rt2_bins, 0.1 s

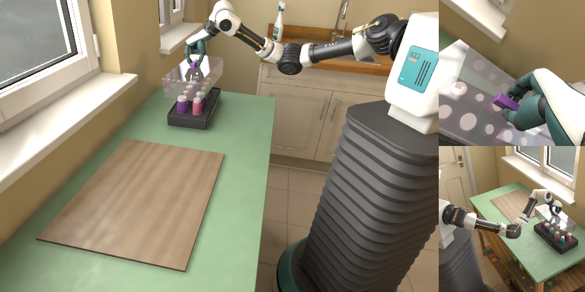R 501 -621 228, 0 0 -100, 79 -61 0, 12, tips 15 33 124, 23 61 126, 5 60 125, -10 43 56, -22 42 51. Base. Camera 880 512 616, -34 -76 -55, -92 38 5

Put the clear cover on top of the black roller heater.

0 127 126 127 128 128 131 255 128 128 128 128 128 128 128 128 128 128 128 128 128 128 128 128 128 128
